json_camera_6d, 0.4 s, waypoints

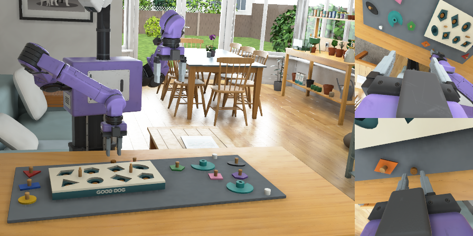R -254 136 1729, -5 96 26, -93 5 -35, 34. L -30 -149 1649, -5 96 26, -88 8 -47, 94. Base. Camera 658, 5 -96 -26
{"right": {"position": [-0.254, 0.136, 1.729], "rotation": [0.353, 0.262, -0.898, -0.934, 0.046, -0.354], "gripper": 0.034}, "left": {"position": [-0.030, -0.149, 1.649], "rotation": [0.477, 0.254, -0.841, -0.877, 0.083, -0.473], "gripper": 0.094}, "base": [0.000, 0.000, 0.000]}

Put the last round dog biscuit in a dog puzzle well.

{"right": {"position": [-0.254, 0.147, 1.733], "rotation": [0.354, 0.262, -0.898, -0.934, 0.046, -0.354], "gripper": 0.029}, "left": {"position": [-0.030, -0.149, 1.649], "rotation": [0.478, 0.254, -0.841, -0.877, 0.083, -0.473], "gripper": 0.094}, "base": [0.000, 0.000, 0.000]}
